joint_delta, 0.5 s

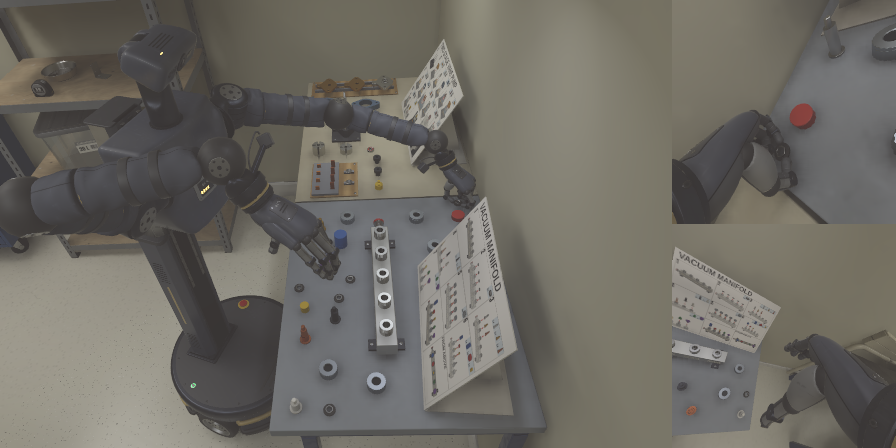R joints -18 135 37 96 114 -63 34, 536 -290 434, 0 0 -100, 100 0 0, 96, tips 15 -12 123, 21 106 124, 4 106 125, -13 107 122, -28 104 102. L joints 68 38 -74 35 98 -43 -33, 717 407 -5, 0 0 -100, -95 32 0, 13, tips 17 -27 106, 18 -66 107, 6 -44 70, -10 -41 62, -21 -40 56. Torso joints 712. Base. Camera 833 -791 1062, -30 65 -69, 93 35 -7

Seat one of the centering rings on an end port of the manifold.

R501500500501500500500500 L508513496524489494521498t500498500i500502500m500500499r500499499l500499499 B500500500
